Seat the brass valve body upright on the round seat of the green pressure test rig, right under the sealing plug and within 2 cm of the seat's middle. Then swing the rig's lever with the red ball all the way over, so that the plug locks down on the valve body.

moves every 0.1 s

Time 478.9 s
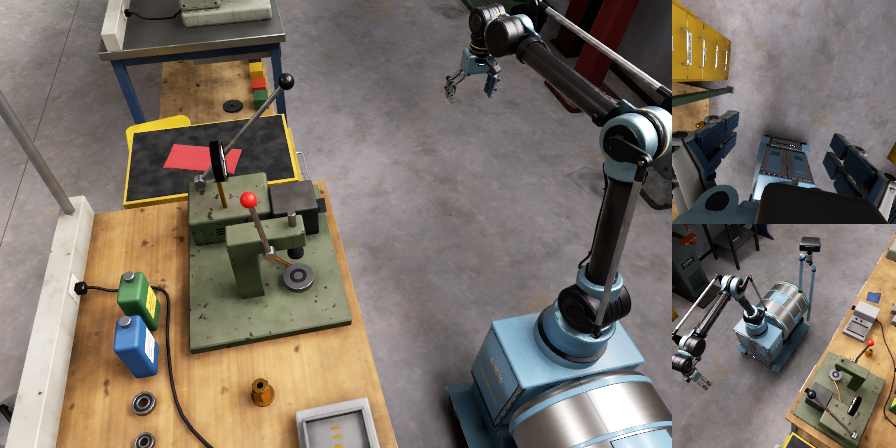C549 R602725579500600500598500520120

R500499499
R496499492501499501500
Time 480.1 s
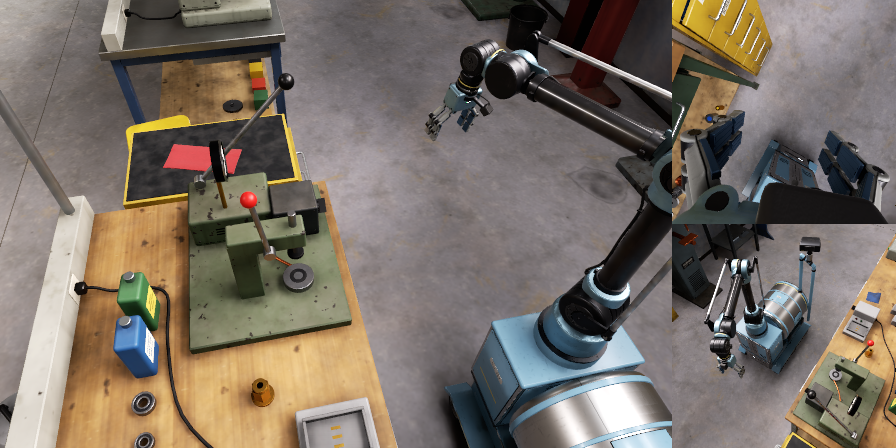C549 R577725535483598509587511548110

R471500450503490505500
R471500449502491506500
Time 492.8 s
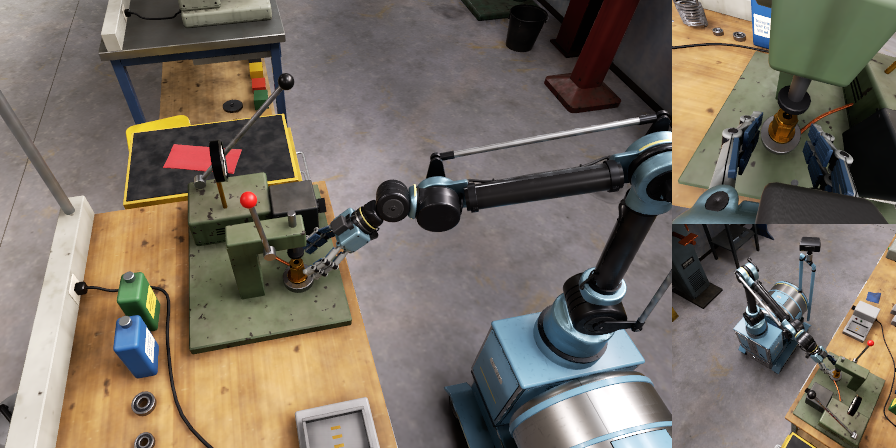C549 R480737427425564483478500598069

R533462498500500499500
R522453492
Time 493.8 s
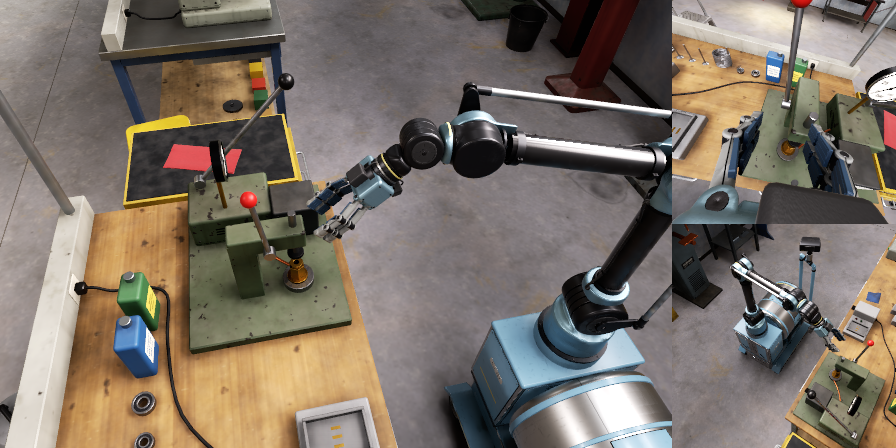C549 R488685416426565483478500598068

R467457482
R462462482500500501500
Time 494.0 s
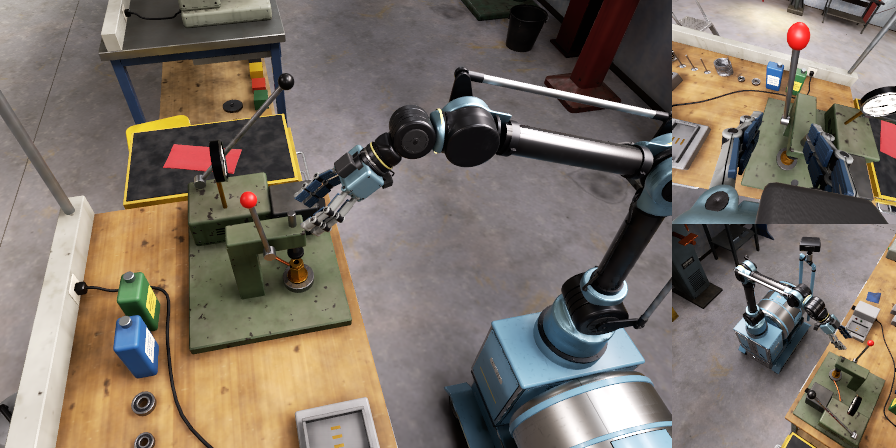C549 R481675412426565483478500598068

R460467483500500501496
R459474485
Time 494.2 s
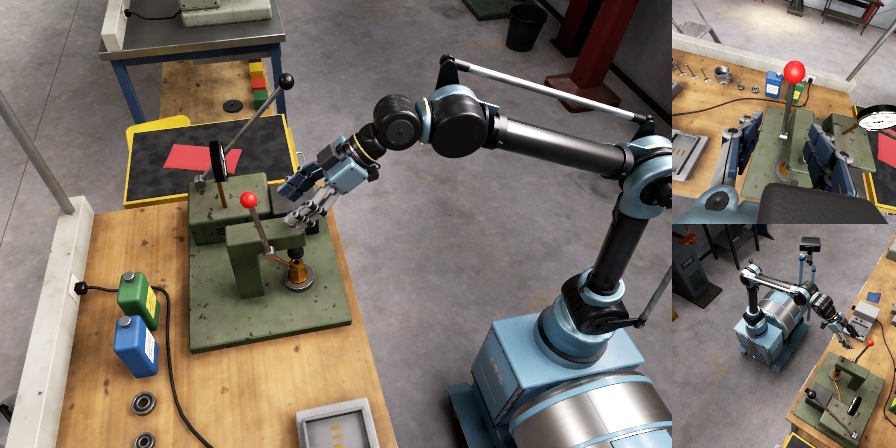C549 R473668409426565484478500598067

R460481486500500501493
R461487489
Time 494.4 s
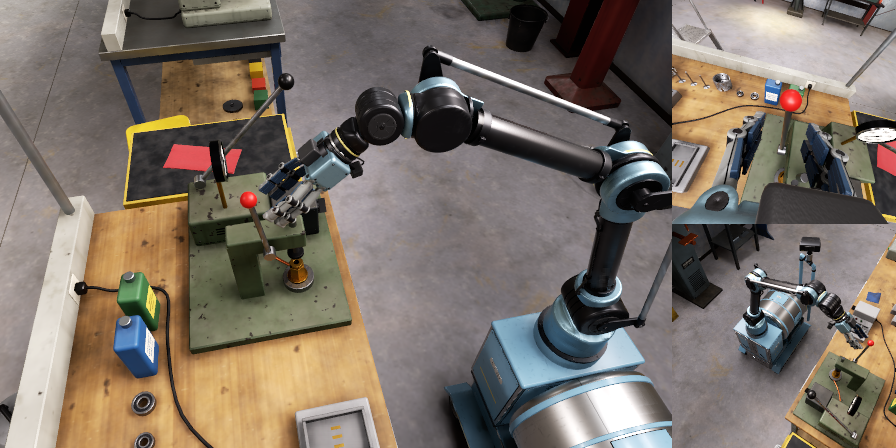C549 R465664407426565483478500598059

R464491490
R472494492
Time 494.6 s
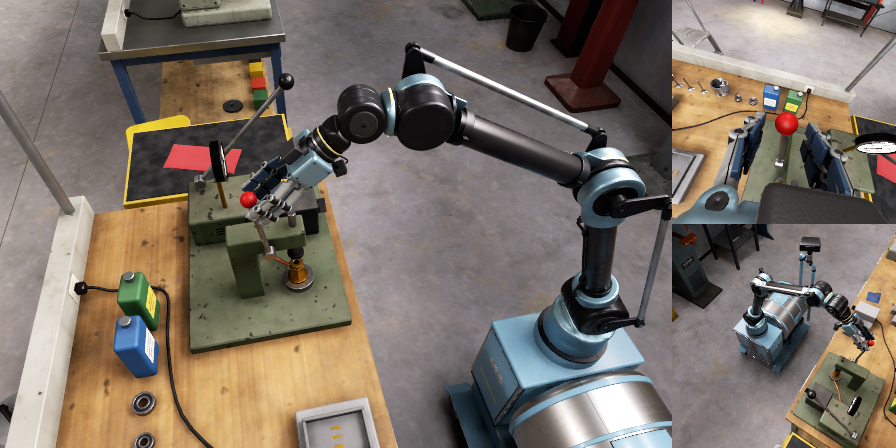C549 R458662405426565484478500598060

R481497493
R490499496
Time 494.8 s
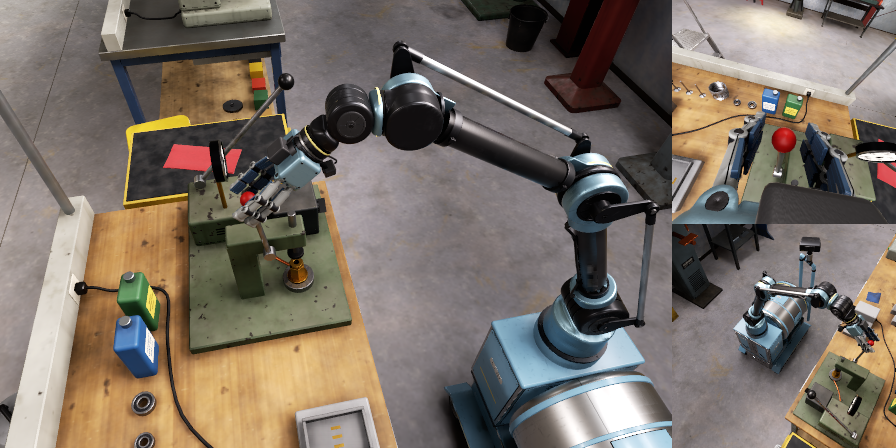C549 R454661404426565484478500598060

hold
hold
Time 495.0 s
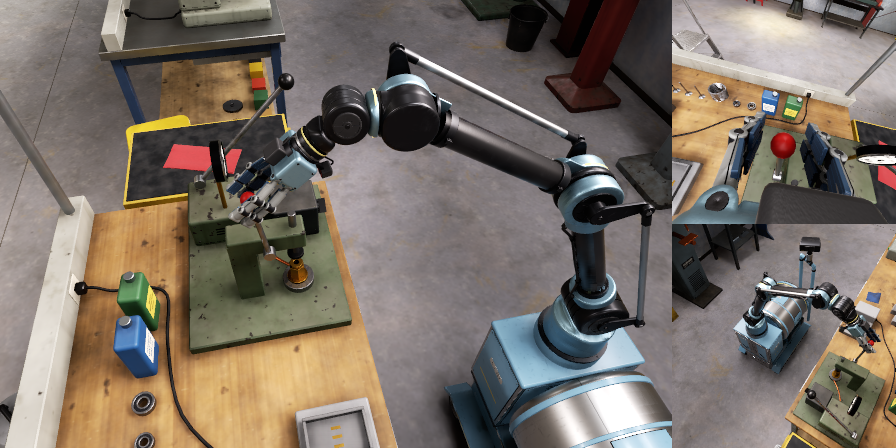C549 R453661404426565483478500598060

R500499498500500501460
R500499498500500500460
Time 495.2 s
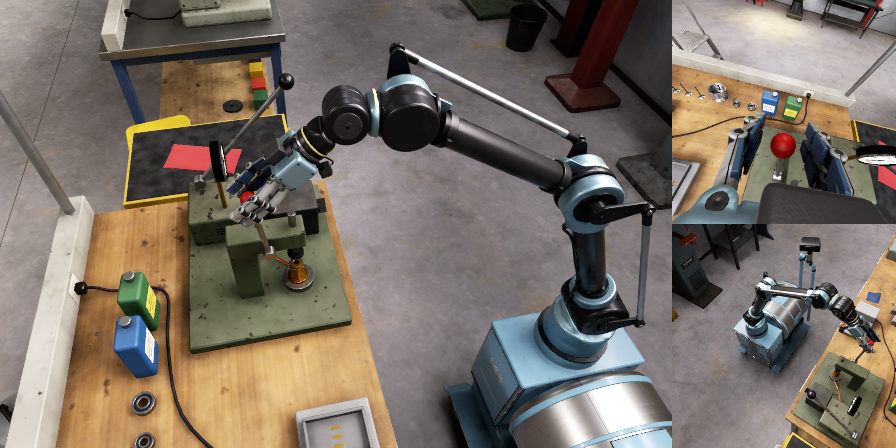C549 R453661404425564483478500598059

R500500498500500500460
R500500498500500500460
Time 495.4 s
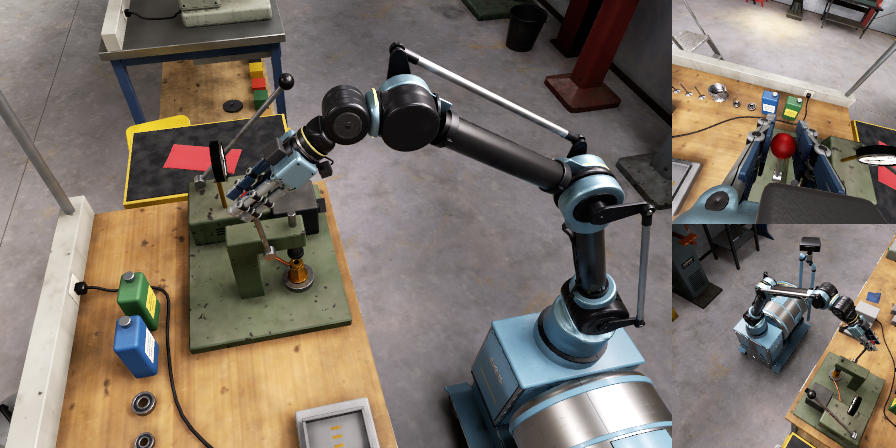C549 R453661404425565483478500598030

R500500498500500500490
R501499498500500500490
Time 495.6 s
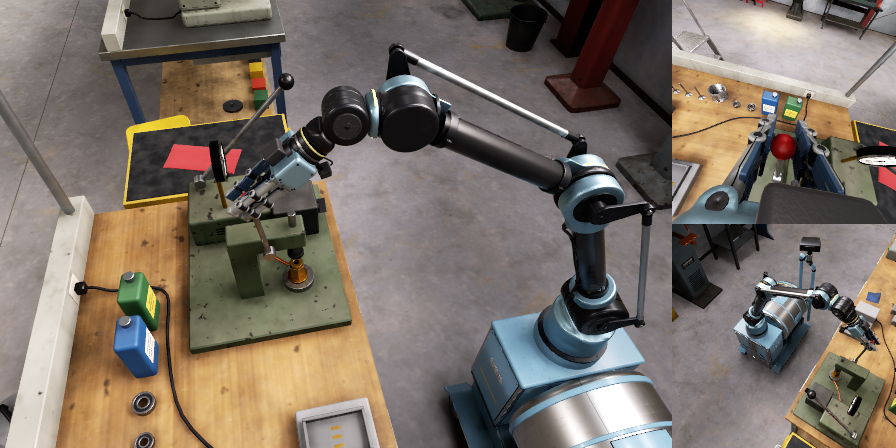C549 R452661403425564483478500598028

R502499499500500500490
hold
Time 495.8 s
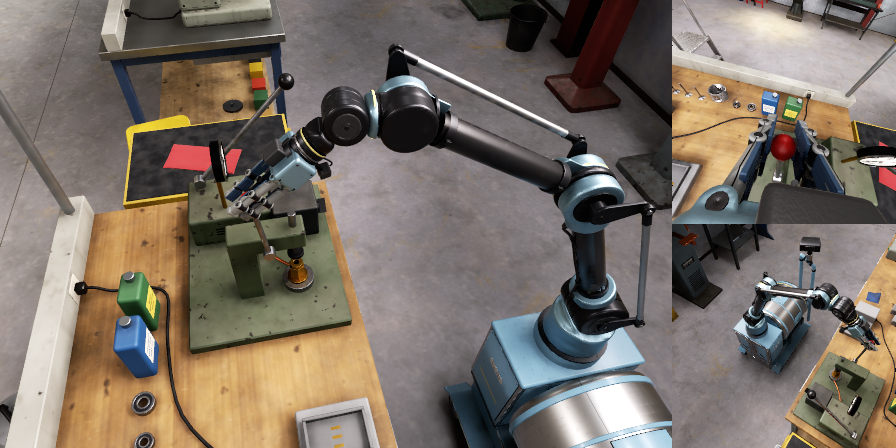C549 R452661403425564483478500598028

hold
R506498500
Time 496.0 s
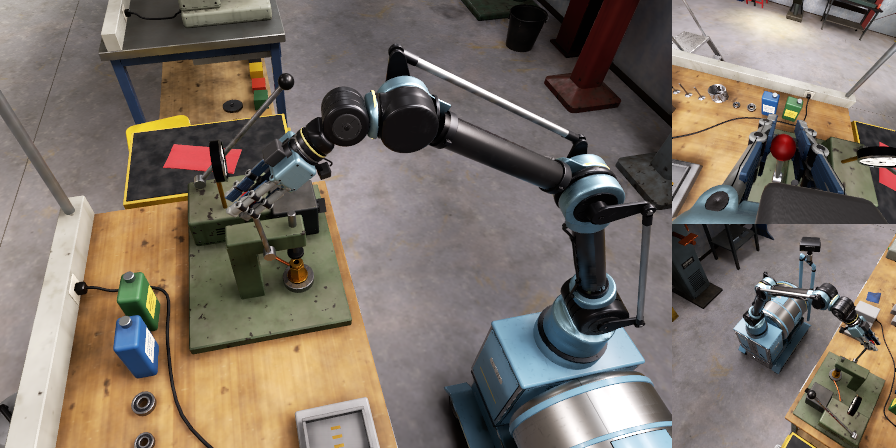C549 R452661403425564483478500598028

R514497501
R524498503
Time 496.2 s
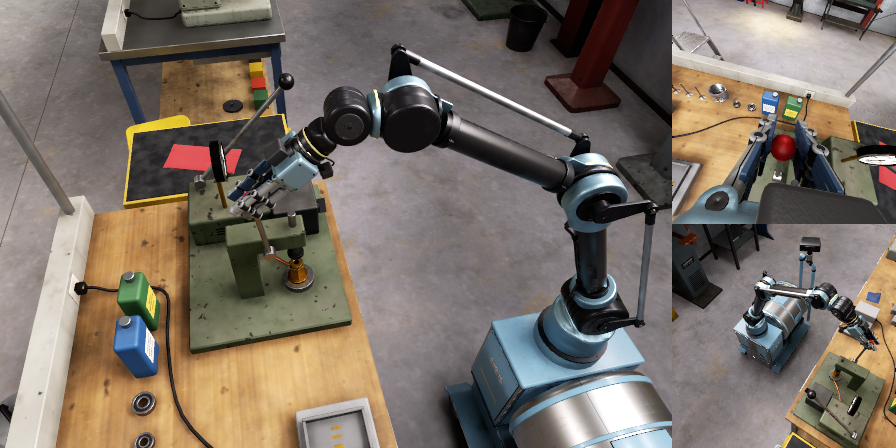C549 R454661404425564483478500598028

R534499506
R541502507
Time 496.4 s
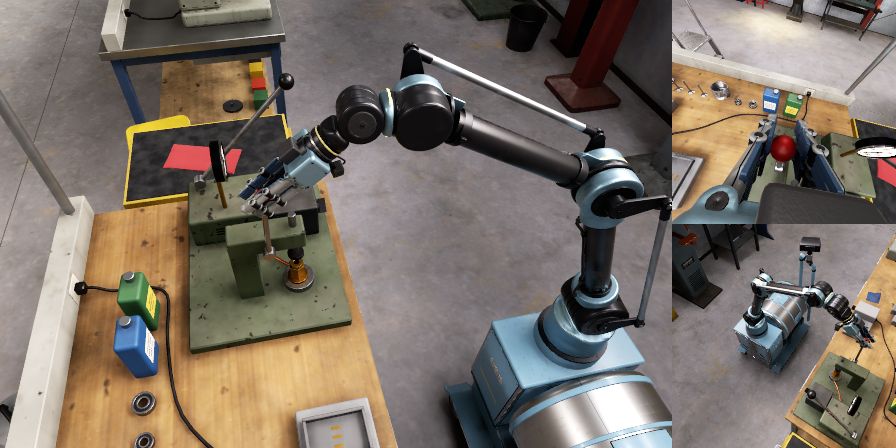C549 R460661405425564483478500598027

R547507509
R549513510
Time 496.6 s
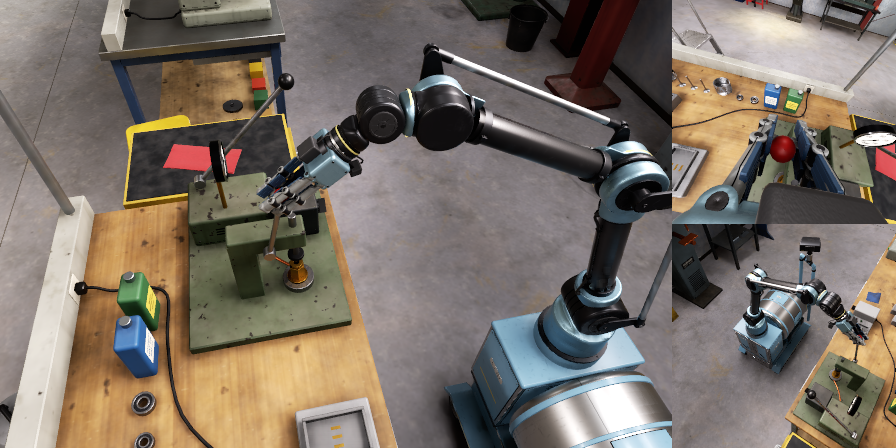C549 R469663407424563483478500598028

R549518510
R546523509
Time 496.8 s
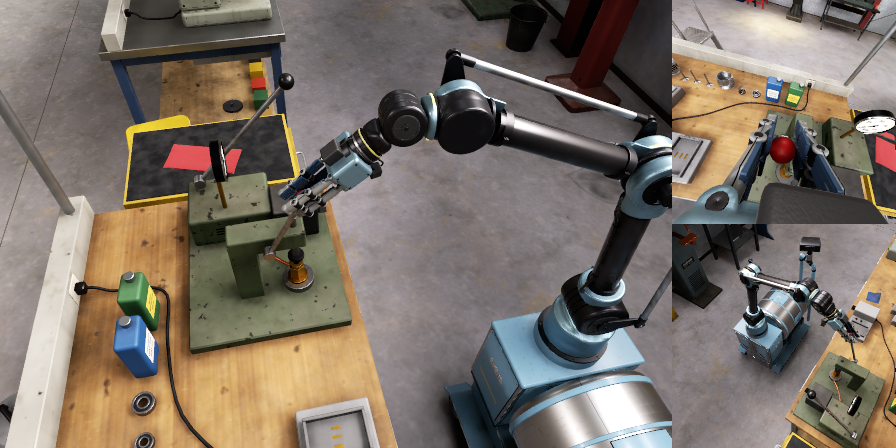C549 R479667409424563483478500598027

R543527509
R540531508
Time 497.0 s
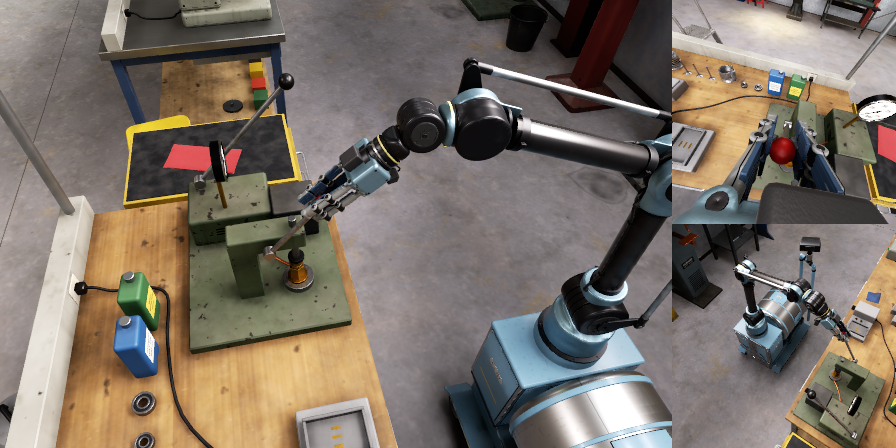C549 R487672411424563483479501598027

R537536507500501500500
R532539506499501501500
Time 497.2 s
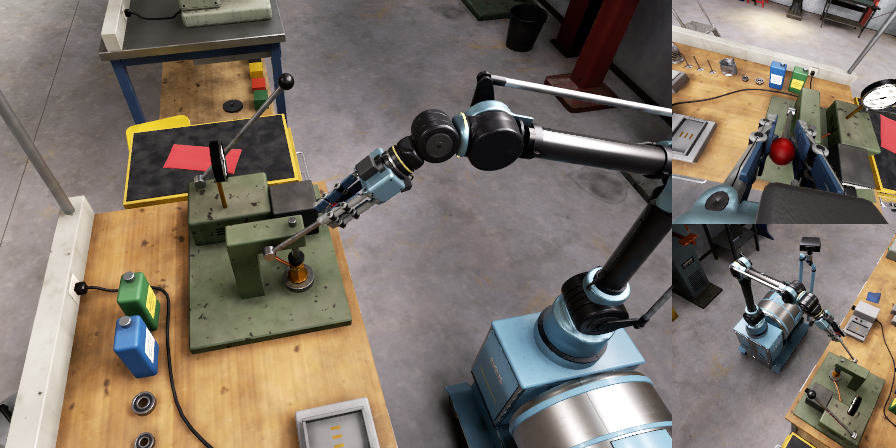C549 R494680412424562483479501598027

R525541503498501502500
R518540501498501503500
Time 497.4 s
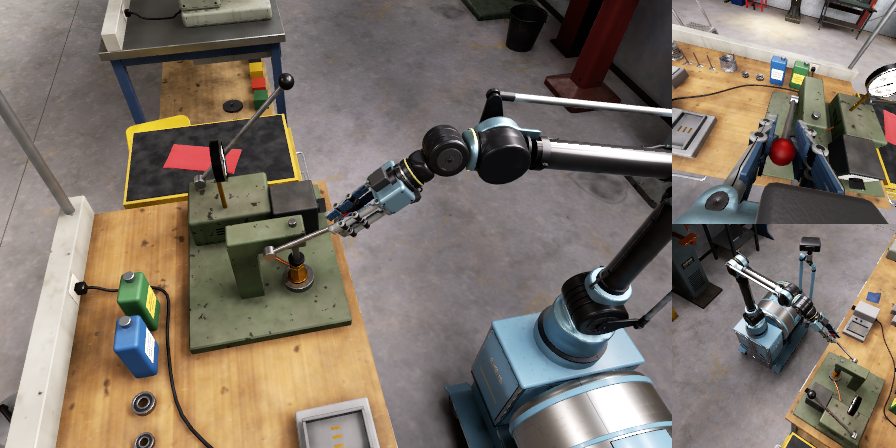C549 R499688413422560482480502598027

R512538499499500504500
R507533498499500503500
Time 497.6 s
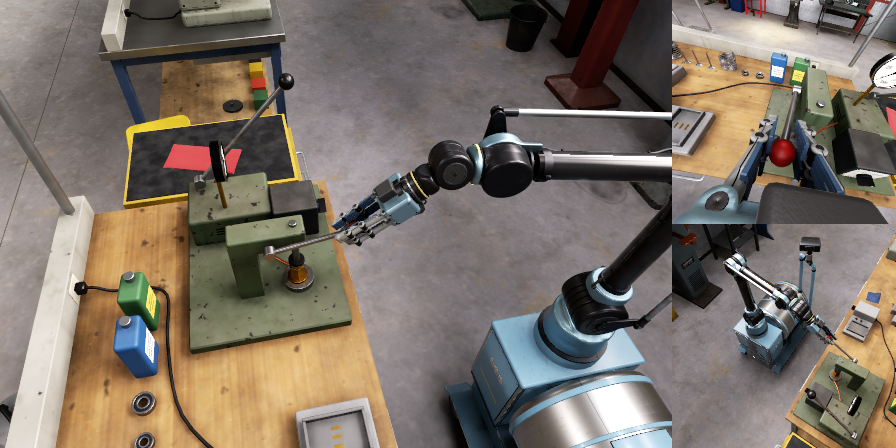C549 R501694414420558482480503598026

R504528497
R503522497500500500500
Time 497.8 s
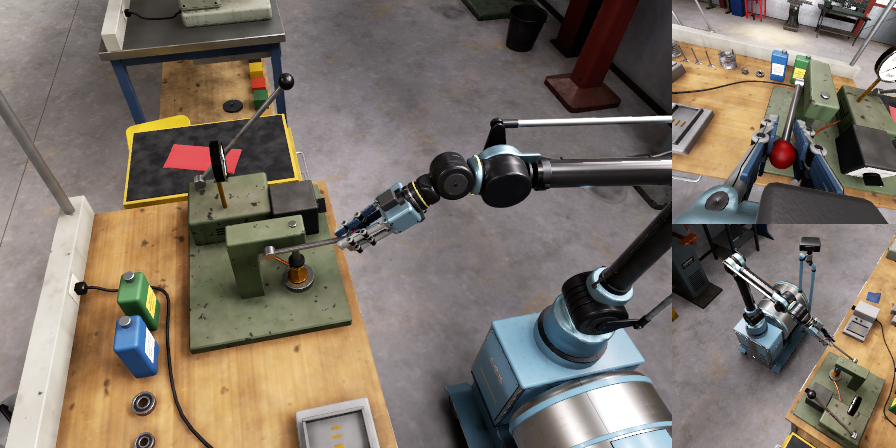C549 R502702414419556481480504598023

R502516496
R501511496
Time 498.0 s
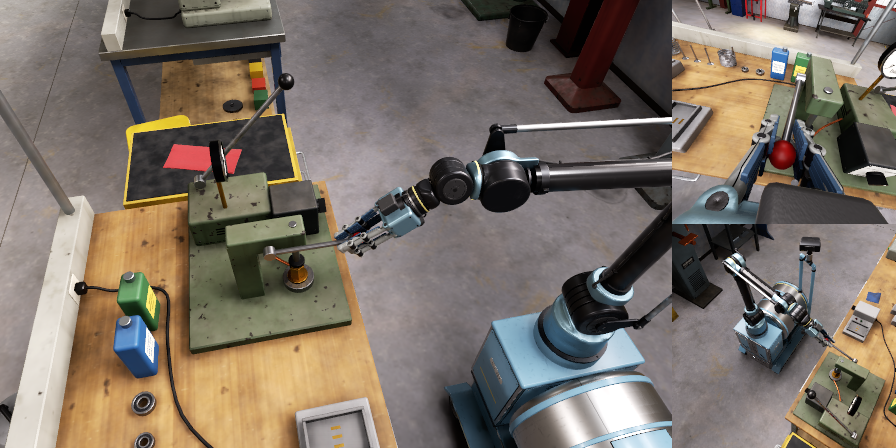C549 R502704414419556481480503598022

R501509496
hold
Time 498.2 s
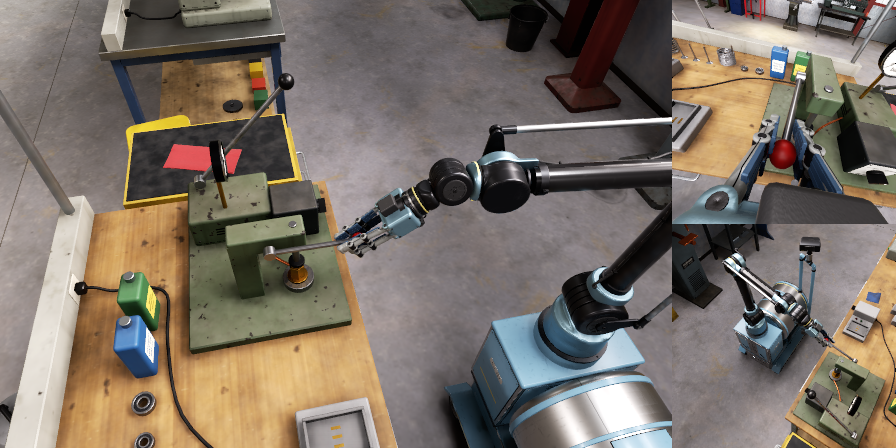C549 R502705414419556482480503598021

hold
R501506496500500500540
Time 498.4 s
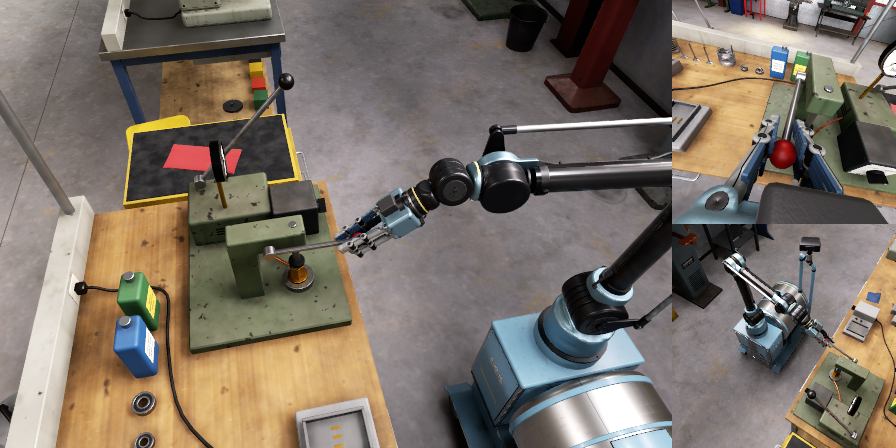C549 R502705414419556482480503598021

R501504496500500500540
R501504496500499500540
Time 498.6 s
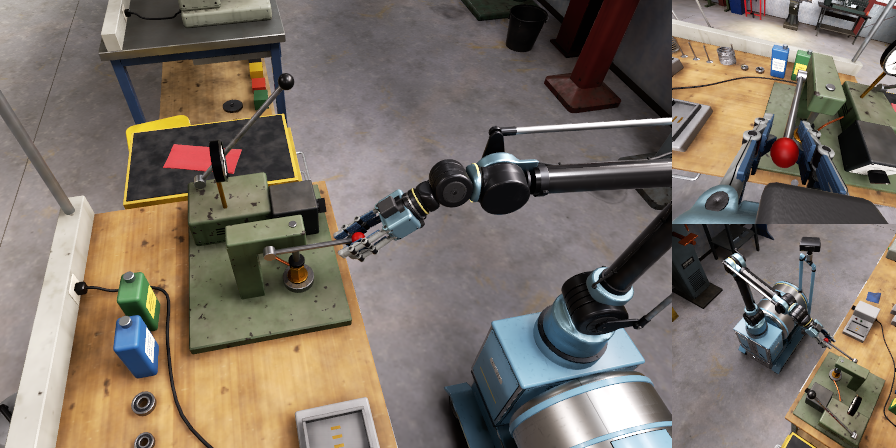C549 R502706413419556482480503598051

R500500498500500500527
hold
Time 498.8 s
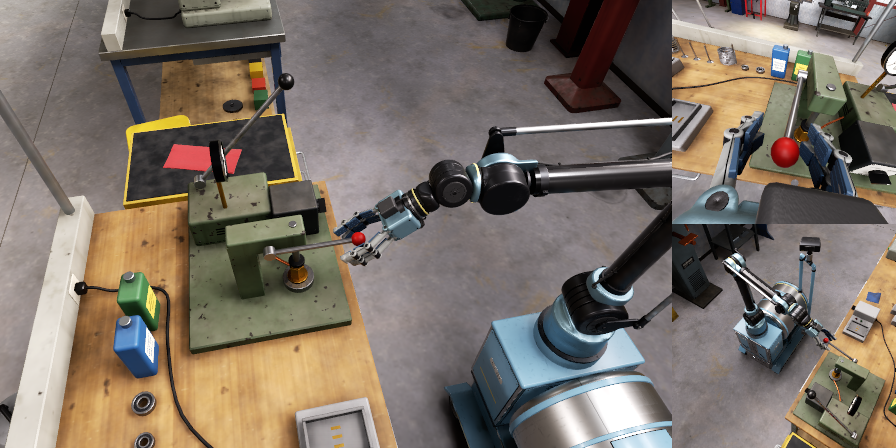C549 R502706413419556482480503598069

R500499498
hold
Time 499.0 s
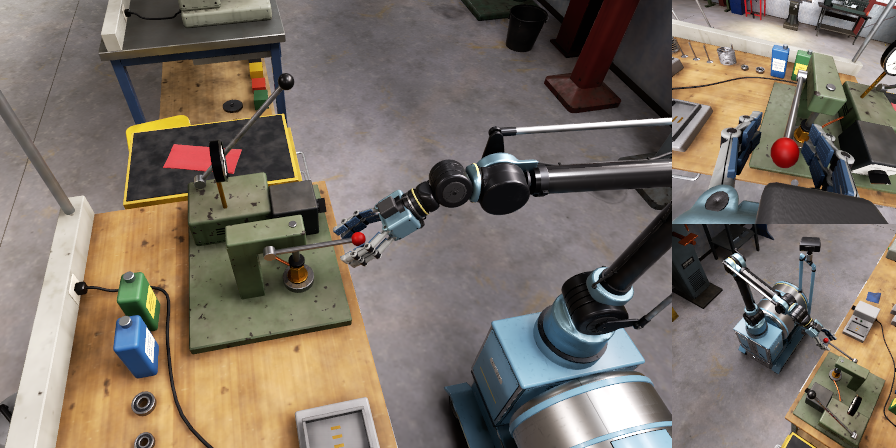C549 R502706413419556482480503598071

hold
hold
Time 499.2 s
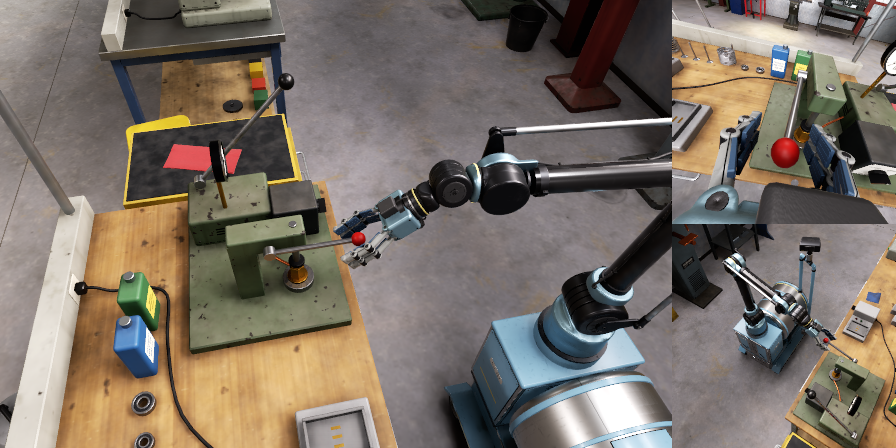C549 R502706413419556482480503598072

R505497499
R510493500
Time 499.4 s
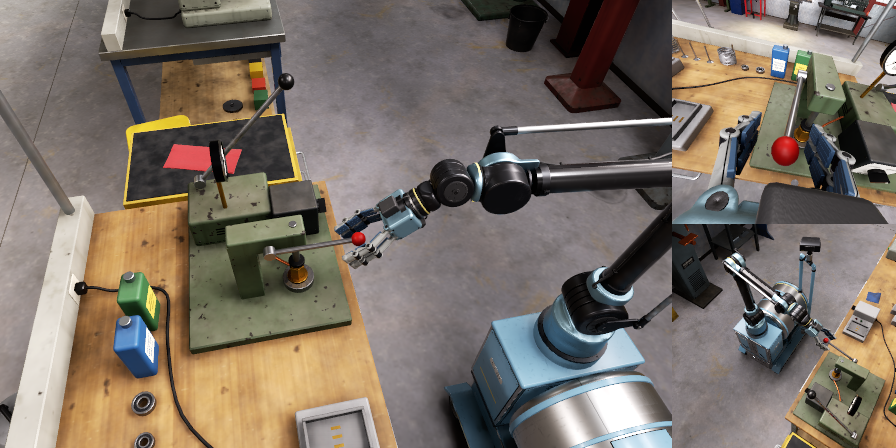C549 R504705414419556482480503598072

R517488502
R521484503
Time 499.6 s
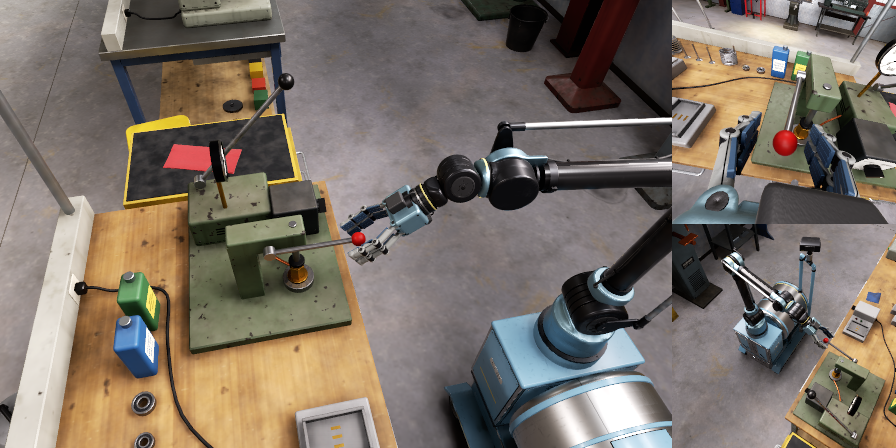C549 R508702414419556482480504598072

R527481504
R529479505
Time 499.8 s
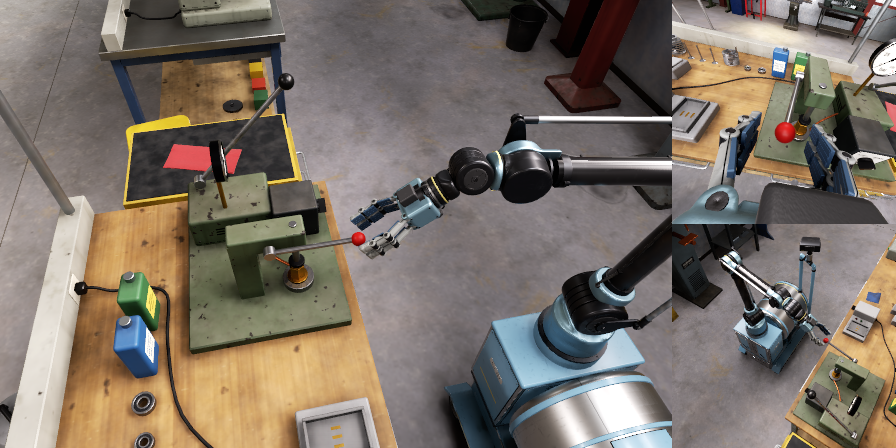C549 R514698416419556482480503598072

R529480505
R526482503
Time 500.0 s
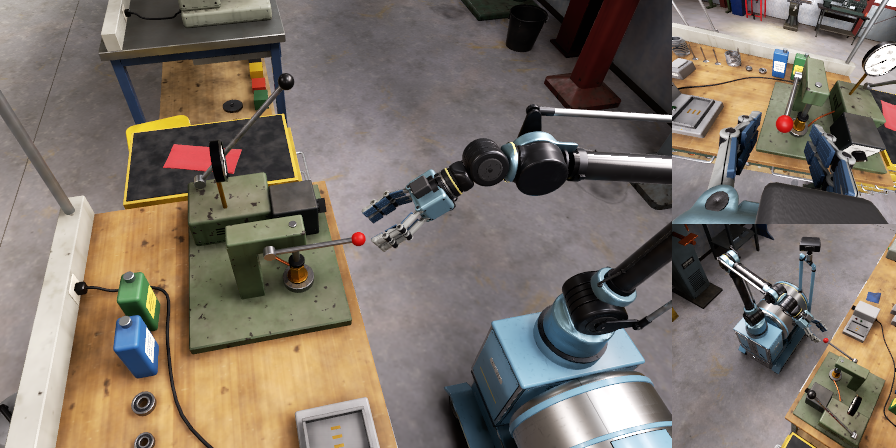C549 R520694417419556482480504598072

R520486502
R514490501
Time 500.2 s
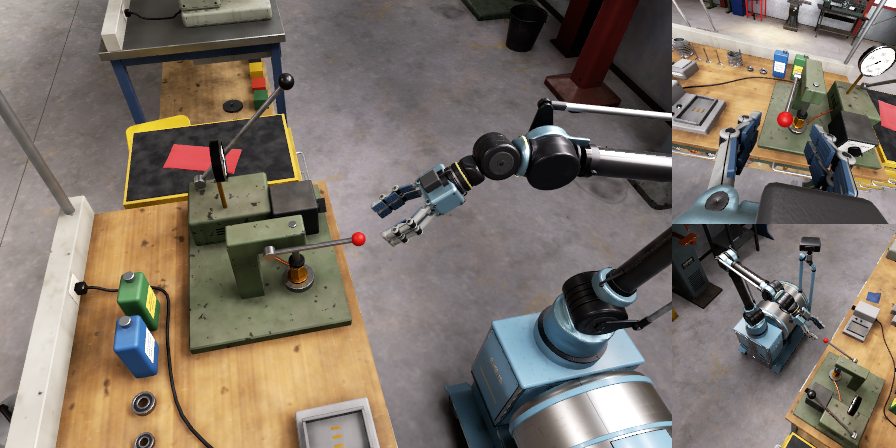C549 R524691418419556482480503598072

R507495500
hold
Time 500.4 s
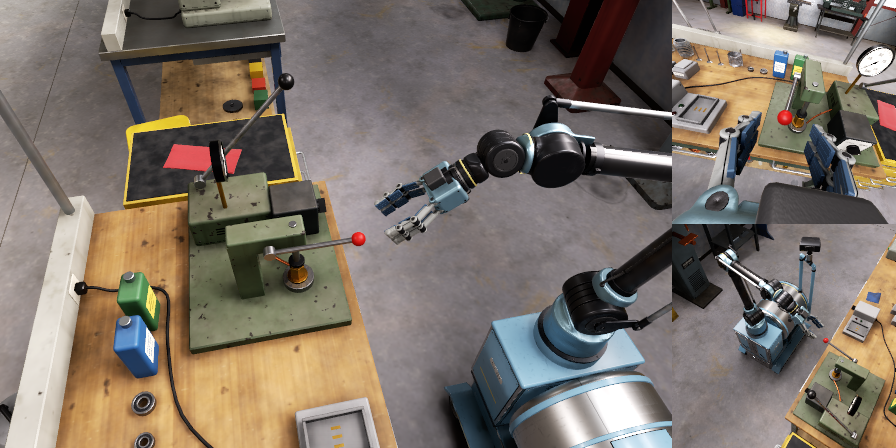C549 R525690418419556482480503598072

hold
hold
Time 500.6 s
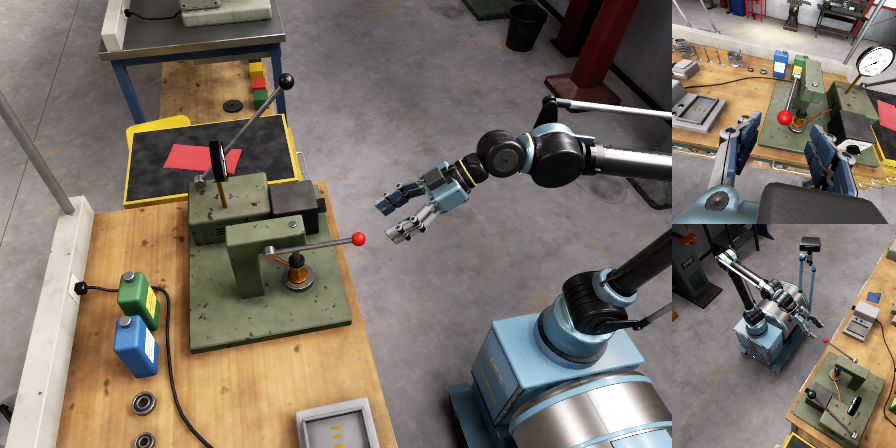C549 R525690418419556482480503598072

hold
hold
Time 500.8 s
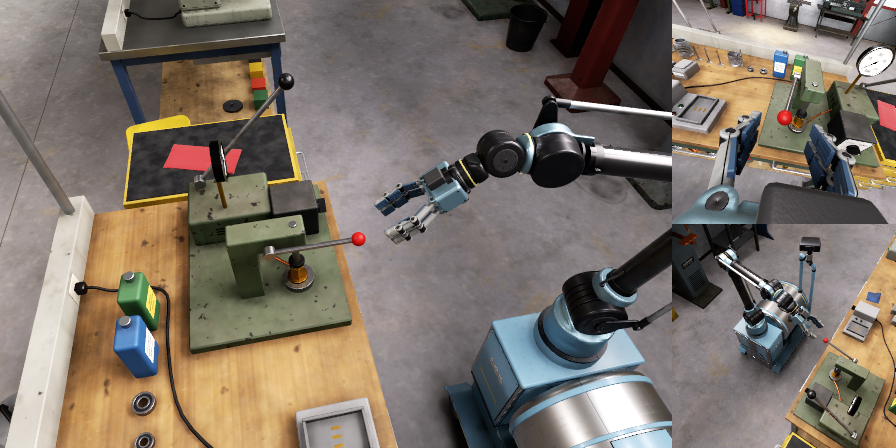C549 R525690418419556482480503598072

hold
hold
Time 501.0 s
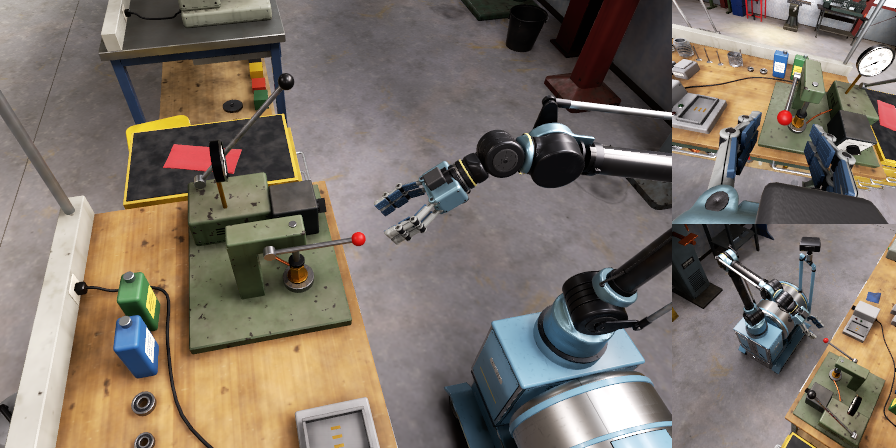C549 R525690418419556482480503598072

hold
hold
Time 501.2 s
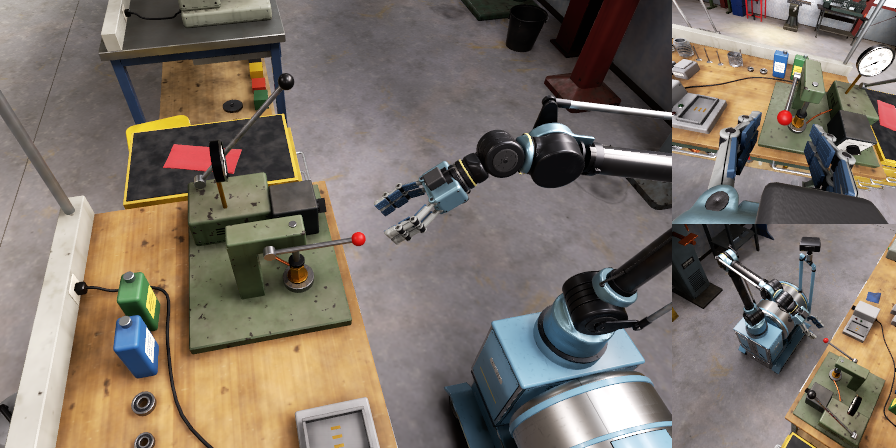C549 R525690418419556482480503598072

done
